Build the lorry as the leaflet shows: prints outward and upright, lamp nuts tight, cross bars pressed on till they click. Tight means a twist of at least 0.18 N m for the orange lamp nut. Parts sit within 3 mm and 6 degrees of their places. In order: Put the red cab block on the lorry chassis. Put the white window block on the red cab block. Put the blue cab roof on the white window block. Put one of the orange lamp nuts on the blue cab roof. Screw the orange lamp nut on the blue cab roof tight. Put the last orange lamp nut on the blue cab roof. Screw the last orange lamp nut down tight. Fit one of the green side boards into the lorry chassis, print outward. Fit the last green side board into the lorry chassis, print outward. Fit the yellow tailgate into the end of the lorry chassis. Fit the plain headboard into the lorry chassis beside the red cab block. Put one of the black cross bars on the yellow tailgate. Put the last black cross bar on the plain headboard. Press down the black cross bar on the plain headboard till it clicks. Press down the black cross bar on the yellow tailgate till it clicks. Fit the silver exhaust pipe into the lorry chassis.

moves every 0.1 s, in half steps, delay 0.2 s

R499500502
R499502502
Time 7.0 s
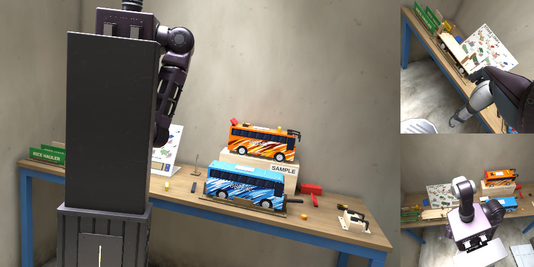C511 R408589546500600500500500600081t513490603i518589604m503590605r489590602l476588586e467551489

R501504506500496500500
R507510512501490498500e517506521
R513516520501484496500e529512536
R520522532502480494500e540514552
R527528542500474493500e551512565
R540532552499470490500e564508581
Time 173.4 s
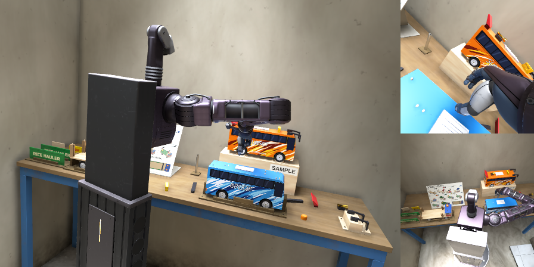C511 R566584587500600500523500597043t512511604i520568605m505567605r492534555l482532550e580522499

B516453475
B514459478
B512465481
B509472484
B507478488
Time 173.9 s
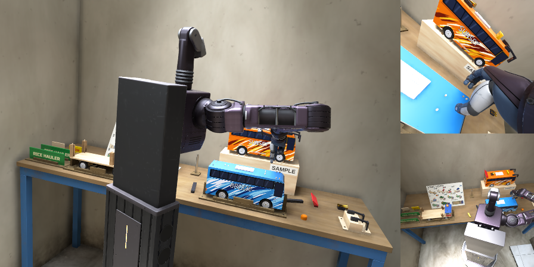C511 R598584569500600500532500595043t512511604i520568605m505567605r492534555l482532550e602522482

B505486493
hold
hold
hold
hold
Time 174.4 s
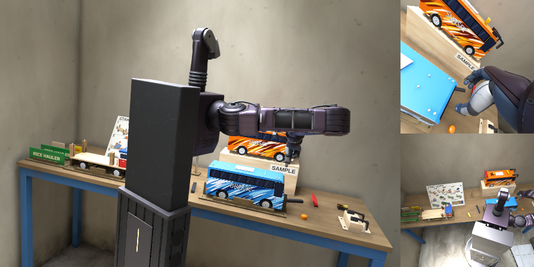C511 R608584563500600500535500594043t512511604i520568605m505567605r492534555l482532550e608522477

hold
hold
hold
hold
R509506497500494500500
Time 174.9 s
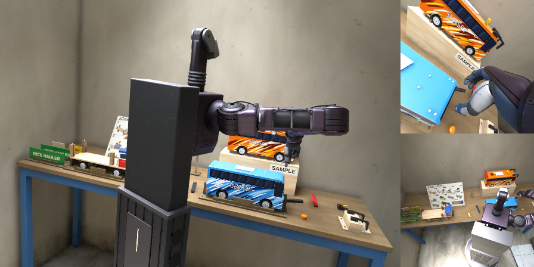C511 R607584563500600500535500594043t512511604i520568605m505567605r492534555l482532550e607522476

R525516490500484500500
R550538478500470500500
R567556467500456500500e497530479
R570572460500448500500e501552484
R562578460501444498500
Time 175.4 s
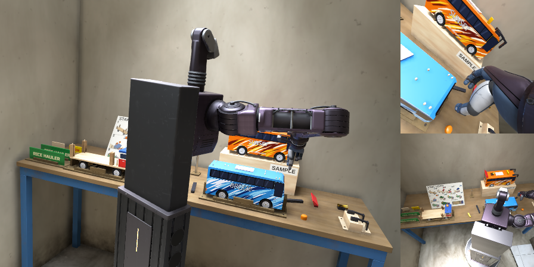C511 R614589560500600500521500598043t512511604i520568605m505567605r492534555l482532550e607525473

R554592459501444498500e500568507
R545598460503446499500e502568526
R533596469501458498500
R520582480501472498500
R507564490501486498500
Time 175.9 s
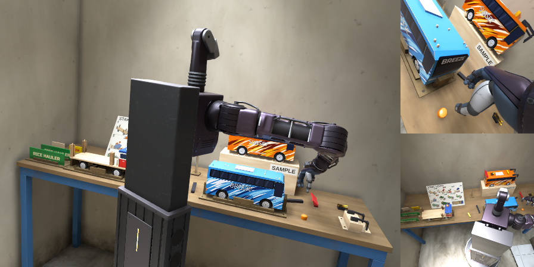C511 R629611549499600500475500597043t512511604i520568605m505567605r492534555l482532550e607541476

R501540496
R498520499
hold
R497500501
hold
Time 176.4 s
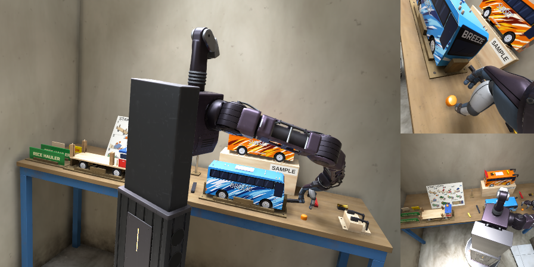C511 R631624547500600500467500594043t512511604i520568605m505567605r492534555l482532550e607547480

hold
R498508499
R499518497
R499534497
R498544499498500499500
R498548499
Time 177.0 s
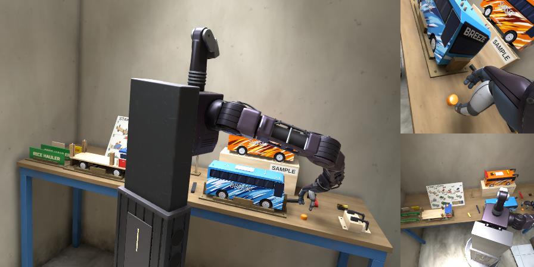C511 R631627547500600500467500594043t512511604i520568605m505567605r492534555l482532550e607549481

R498544499
R498532499
R497518501
R497508501
hold
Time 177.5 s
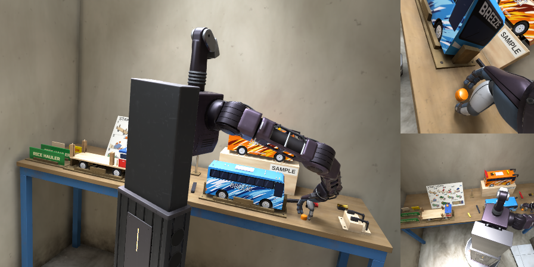C511 R631637547500600500467500594043t512511604i520568605m505567605r492534555l482532550e605556485

hold
Rt500507500i500494500m500494500
Rt500513500i500488500m500488500
Rm500488500
Rt500511500i500489500m500488500
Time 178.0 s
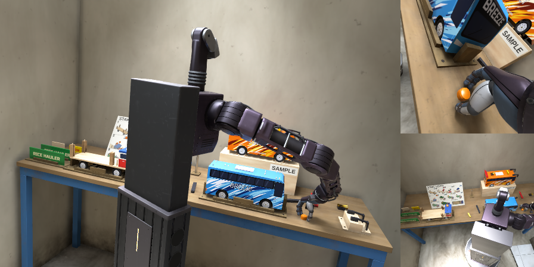C511 R631637547500600500467501594033t512517604i520563605m505562605r492534555l482532550e605556485

Rt501500500i499500500m500499500
Rt501506498i499499499m500498498r500500499l500501499
Rt501514495i499497498m500496497r500500497l501500498
Rt501517495i499494499m500493497
Ri499492498m500492497l501500498
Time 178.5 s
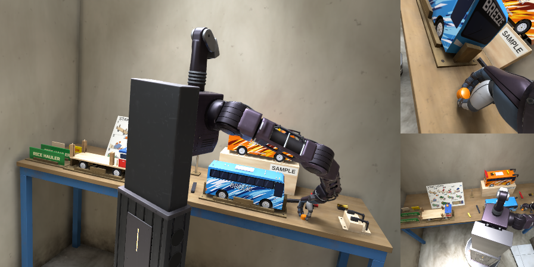C511 R631637547500600500467501594020t513524604i520557605m505556605r492534554l482533549e605556485

Ri499491498m500491497r500500498l501500498
Rr500500498
Rr500500498l500500498
hold
Rr500500498l500500498
R500490500
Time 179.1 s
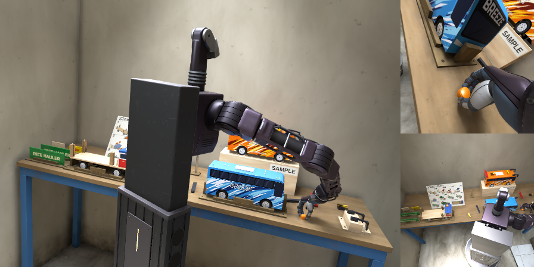C511 R631637547500600500467501594019t513524604i520556605m505555605r492534551l482533546e605556485

R498476499
R496450499500496500500t500515495r500501498l500501499e512464486
R490418501500490500500
R482392502500478500500
R468378501500462500500
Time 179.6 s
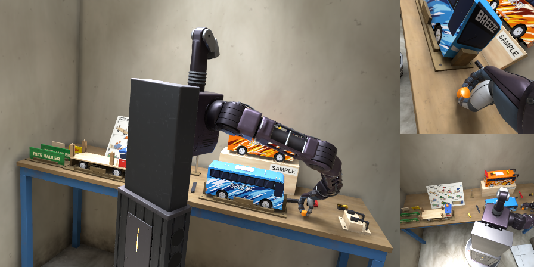C511 R630625547500600500463501593019t512524604i520556605m505555605r492535548l482533544e607549482

R457376500500450500500
R448382499500440500500r499501499l500501499e503452488
R442394498499436502500e505458503
R436402496499434502500
R437414494499438502500
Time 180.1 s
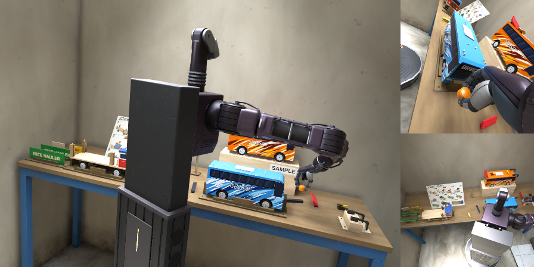C511 R620599547501600500429501570019t512524604i520556605m505555605r491535547l482534543e608537477

R441428495499446502500e504472512
R454448496499458502500
R468466498499472502500
R481482500500484500500
R491490499500494500500
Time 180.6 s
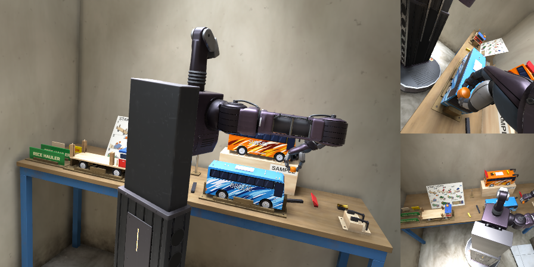C511 R608583545501600500406501534019t512524604i520556605m505555605r491535547l482535543e609531479

hold
Re499488504
Re499486504
hold
R497500501
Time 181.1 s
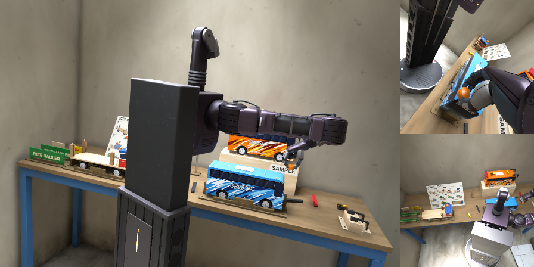C511 R607582545501600500406501533019t512524604i520556605m505555605r491535547l482535543e609529479

Rt502515495r500501500l500501500
hold
B499503505
B496509515
R496498502 B492516527
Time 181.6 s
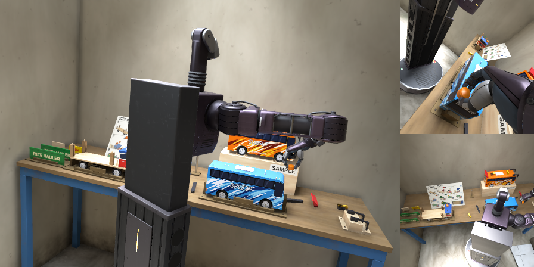C511 R607582546500600500405500532019t512524604i520556605m505555605r491536547l482535543e608529480

B489522538
B486527548
B484532557
B481537565
B479541572
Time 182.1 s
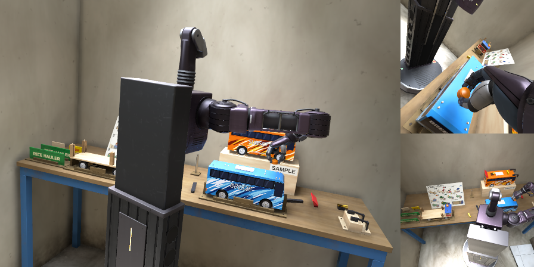C511 R587582565501600500402501519019t512524604i520556605m505555605r491536547l482536543e598528500

B477543578
B476545580
B474546583
B474547583
B474547584
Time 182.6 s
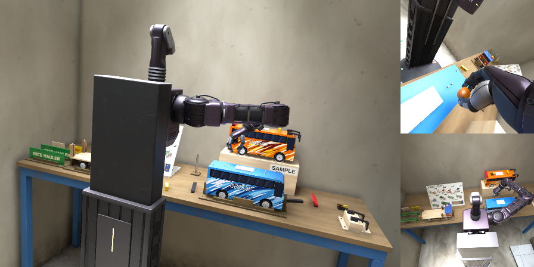C511 R542582593501600500400501491019t512524604i520556605m505555605r491536547l482536543e571529533

B476545580
B477542577
B479540572
B482536564
B484532556
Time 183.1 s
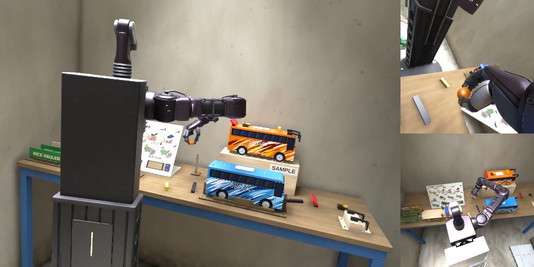C511 R490582608501600500407501464019t512524604i520556605m505555605r491536547l482536543e534529558

B486526547
B490520535
B493514525
B497508514
hold
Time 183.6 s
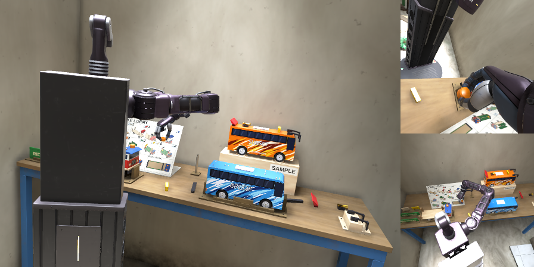C511 R460582609501600500414501450019t512524604i520556605m505555605r491536547l482536543e512529567

hold
hold
hold
hold
hold
